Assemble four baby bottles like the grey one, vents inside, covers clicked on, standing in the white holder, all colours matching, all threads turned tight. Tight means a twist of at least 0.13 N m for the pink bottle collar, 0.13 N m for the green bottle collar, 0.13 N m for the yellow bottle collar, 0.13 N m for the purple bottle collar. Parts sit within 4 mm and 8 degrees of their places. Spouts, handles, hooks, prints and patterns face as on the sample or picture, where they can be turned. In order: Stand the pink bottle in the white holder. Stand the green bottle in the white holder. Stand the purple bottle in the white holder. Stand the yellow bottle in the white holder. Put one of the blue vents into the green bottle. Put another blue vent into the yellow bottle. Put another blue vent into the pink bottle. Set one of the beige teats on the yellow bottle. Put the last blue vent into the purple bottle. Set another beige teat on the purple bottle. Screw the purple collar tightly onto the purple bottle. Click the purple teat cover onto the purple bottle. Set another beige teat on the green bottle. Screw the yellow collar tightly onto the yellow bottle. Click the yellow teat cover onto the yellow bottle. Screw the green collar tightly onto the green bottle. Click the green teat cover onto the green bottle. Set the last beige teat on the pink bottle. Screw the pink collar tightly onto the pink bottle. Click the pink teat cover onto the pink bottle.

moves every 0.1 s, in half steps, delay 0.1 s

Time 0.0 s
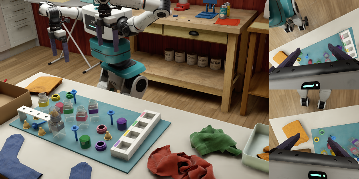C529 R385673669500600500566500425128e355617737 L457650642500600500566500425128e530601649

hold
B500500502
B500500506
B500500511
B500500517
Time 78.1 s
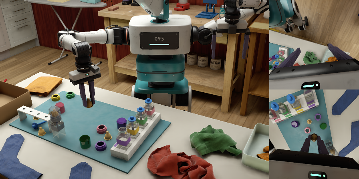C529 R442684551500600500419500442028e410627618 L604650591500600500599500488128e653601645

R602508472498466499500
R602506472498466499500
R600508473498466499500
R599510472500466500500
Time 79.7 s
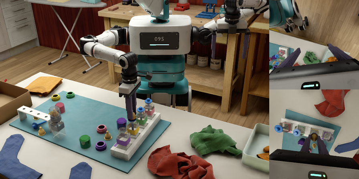C529 R488693539500600500461500408028e439630596 L604650591500600500599500488128e653601645

hold
hold
R500500500500500500513
hold
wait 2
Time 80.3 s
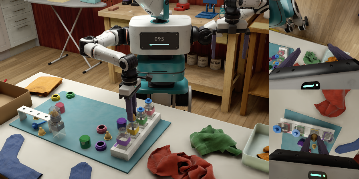C529 R488695539500600500461500408028e439630596 L604650591500600500599500488128e653601645

hold
hold
R500496500
R500476500500506500500
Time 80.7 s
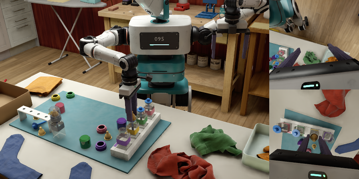C529 R488695539500600500461500408041e439630596 L604650591500600500599500488128e653601645

R499454502500514500500
R492444506500520500500
R477448514500524500491
R454470529500526500500
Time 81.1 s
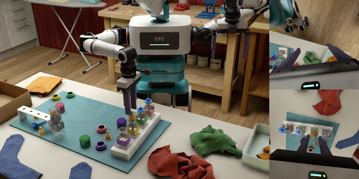C529 R485684540500600499448500414041e437625598 L604650591500600500599500488128e653601645

R433496543500530500500
R420512549501534498500
R411518553503536500500e420504555
R407522554503536500500
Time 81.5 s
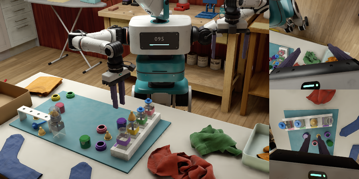C529 R468685550500600499429500430032e420626608 L604650591500600500599500488128e653601645

R407520552502536501500
R405520547502538501500
R405520545502538501500
R402522542503536500500
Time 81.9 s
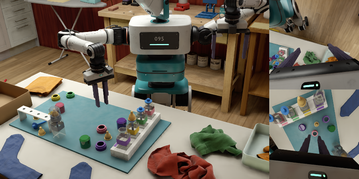C529 R450689560500600499413500450032e409628620 L604650591500600500599500488128e653601645

R399520537501536498500
R399520531500538500500
R397520527502538501500e473510556
R397520521502536501500
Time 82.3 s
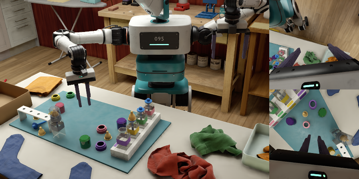C529 R428694568501600500403501476032e398633635 L604650591500600500599500488128e653601645

R396518515502536501500
R394520511500538503500
R393520507499538502500
R394520503500536500500
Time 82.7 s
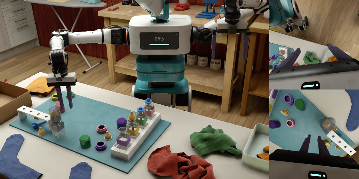C529 R402698571501600500400501509032e394636646 L604650591500600500599500488128e653601645

R394520497502536501500
R395520493500538503500
R394520490499538502500
R396520489499536502500e512500465
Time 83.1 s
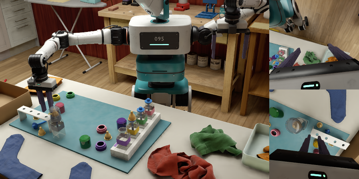C529 R381702570501600500406501533032e394637645 L604650591500600500599500488128e653601645

R401520488500534503500e518500452
R423520488500526503500e521504455
R450522491499516502500
R476514495
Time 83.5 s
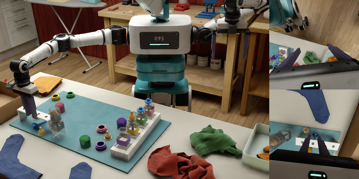C529 R362707569501600500416501554032e398638635 L604650591500600500599500488128e653601645

R493504496
R500500497
hold
hold
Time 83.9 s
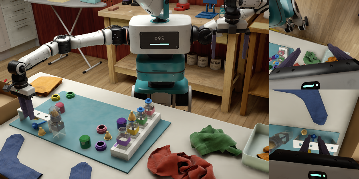C529 R360708568501600500416501555032e399639633 L604650591500600500599500488128e653601645

hold
R500522500
R501546498
R501558498
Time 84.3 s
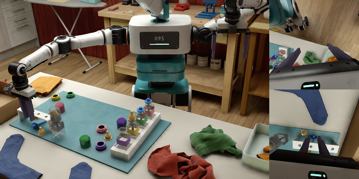C529 R360712568500600500416500555032e399639633 L604650591500600500599500488128e653601645

R501558498
R500548500
R500534500
R500518500
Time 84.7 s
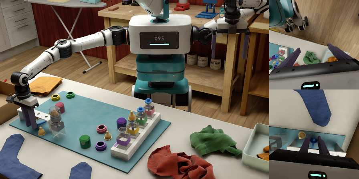C529 R361723568500600500416500555032e400644631 L604650591500600500599500488128e653601645

hold
hold
R500500500500500500479
hold
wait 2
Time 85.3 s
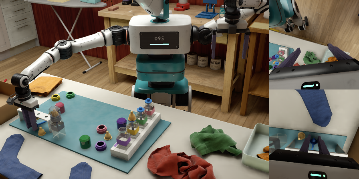C529 R361725568500600500416500555032e400645631 L604650591500600500599500488128e653601645

hold
hold
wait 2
R497480495493494499500
R495462488486488498500
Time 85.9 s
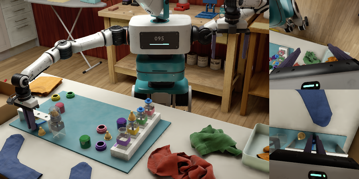C529 R361725568500600500416500555015e400645631 L604650591500600500599500488128e653601645

R492462485479482497500
R492470482474478496500
R493474481470476495500
R493476481470476495500
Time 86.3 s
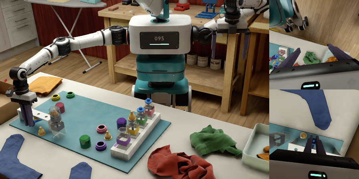C529 R359717565503599485410509543015e396643638 L604650591500600500599500488128e653601645

R495476482471478496500
R497474482473478495500
R499472483471476493500
R498470485470476495500
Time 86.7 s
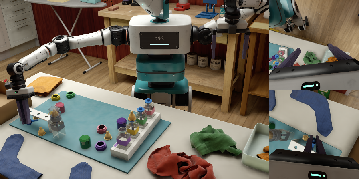C529 R358711561511593465405520523015e394644645 L604650591500600500599500488128e653601645

R500462484471478496500
R505448483473478495500
R512424484474478496500
R519402485476480497500
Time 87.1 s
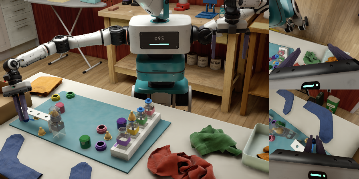C529 R358703557522583449403526501015e393644648 L604650591500600500599500488128e653601645

R529394488477482496500
R542398489478482494500
R557406483480482496500
R571416480480482496500
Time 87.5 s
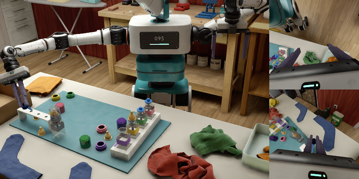C529 R364681554532572439405527482015e392641651 L604650591500600500599500488128e653601645

R582430476480482496500
R592444474480484496500
R600460471483486495500
R604474472484486497500
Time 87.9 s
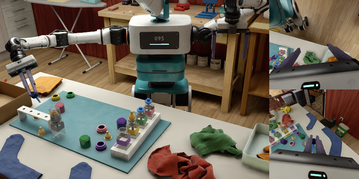C529 R382665549542562434409525466015e391640657 L604650591500600500599500488128e653601645

R604486472484488497500
R604490472484488497500
R606494470484486497500e500498500 Le499500502
R607494469484486497500
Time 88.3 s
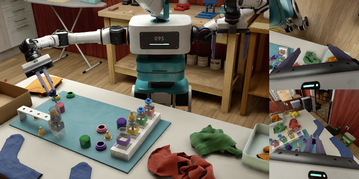C529 R408660542550552431414522454015e391641660 L604650591500600500599500488128e653601645

R607492469483486495500
R607494469483486495500
R604494466481486497500
R604496466481484497500
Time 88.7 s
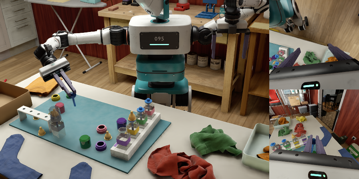C529 R432659535559542431420517442015e392642655 L604650591500600500599500488128e653601645

R604500466481484497500
R603508465481484497500
R600518465481486497500e514516451
R596528467483486495500
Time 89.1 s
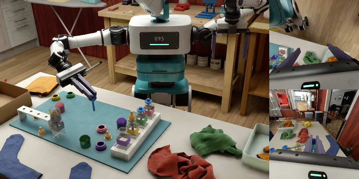C529 R455660527568531433428510431015e394646644 L604650591500600500599500488128e653601645

R591538468483486495500
R586546469484488497500
R569542476487490499500
R550532482490494499500
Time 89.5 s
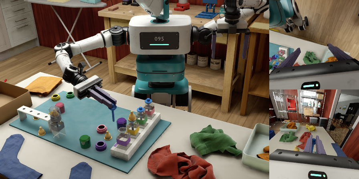C529 R472667521574522437435503424015e398652635 L604650591500600500599500488128e653601645

R526516491
R508506497
hold
hold
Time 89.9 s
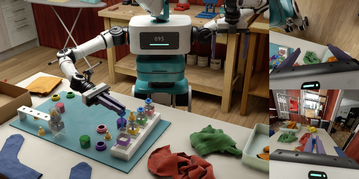C529 R479672518576519438437500422015e402657631 L604650591500600500599500488128e653601645

R499522502
R497548500500498500500
R497566500
R500570500
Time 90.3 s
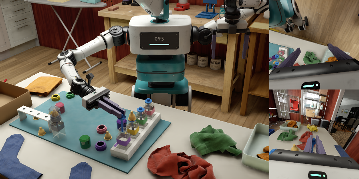C529 R479679519577519439438500422015e402660631 L604650591500600500599500488128e653601645

R502560501
R500544500
R500530500
R500522500
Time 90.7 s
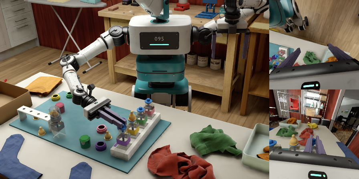C529 R479690519577519439438500422015e405668631 L604650591500600500599500488128e653601645

R500512500
hold
hold
R500502500500500500514
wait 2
